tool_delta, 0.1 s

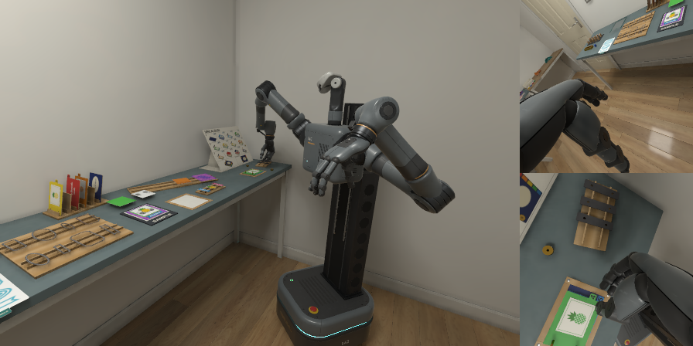R 32 372 1710, -44 77 -46, 51 64 57, 20, tips 17 29 123, 25 66 124, 6 65 125, -13 40 67. L 203 212 654, 0 100 0, 93 0 36, 96, tips 17 13 122, 29 -106 123, 6 -107 125, -18 -107 121. Base. Camera 1257, 1 27 96, 100 -3 0

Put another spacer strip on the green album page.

R500501500500500500502t500498501i500502501m500501500r500500500 L500500500 B500500500
